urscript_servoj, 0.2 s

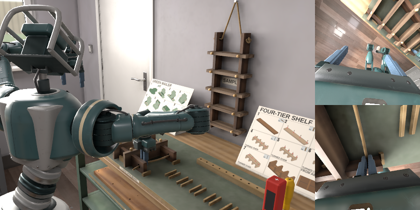R joints 92 50 -106 122 -97 77 96, 367 -181 51, 0 0 -100, -40 -92 0, 7. L joints 149 46 -125 98 -52 97 -138, 408 254 356, 0 0 -100, 0 -100 0, 110. Torso joints 351. Base. Camera -585 -759 643, 84 45 -28, 47 -88 0
servoj([1.6008, 0.8745, -1.8443, 2.1373, -1.6873, 1.3513, 1.6841]) # right
rq_move(238) # right
servoj([2.5930, 0.8056, -2.1736, 1.7103, -0.9019, 1.6976, -2.4056]) # left
rq_move(0) # left
set_torso([0.351])
set_base([0.000, 0.000, 0.0000])

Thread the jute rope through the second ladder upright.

rq_move(171) # right
